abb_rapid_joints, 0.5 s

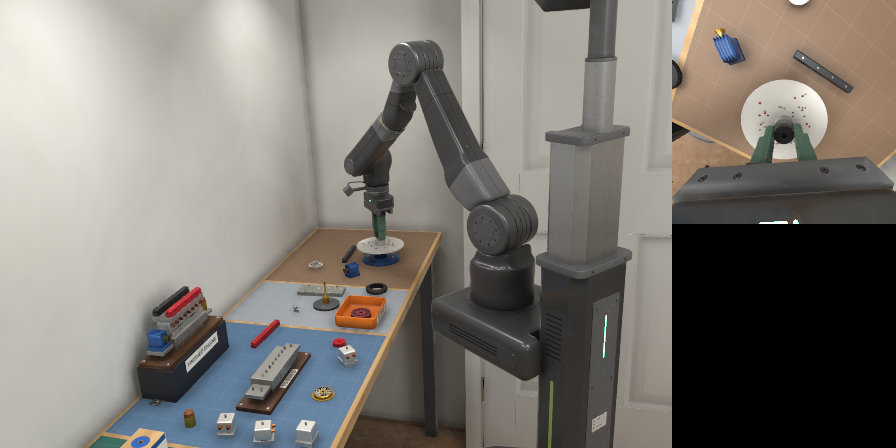R joints -7 42 89 0 49 110, 553 -5 82, 0 0 -100, 97 -22 0, 27. Torso joints 429. Camera -888 990 688, 82 -48 -31, -53 -85 -7
MoveAbsJ [-7.0,42.0,89.3,0.0,48.7,110.0], vmax, fine, tool0;
g_MoveTo 26.6;
Set_torso [429.1];

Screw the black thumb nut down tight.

MoveAbsJ [-7.0,42.1,89.5,0.1,48.5,156.0], vmax, fine, tool0;
g_MoveTo 0.4;
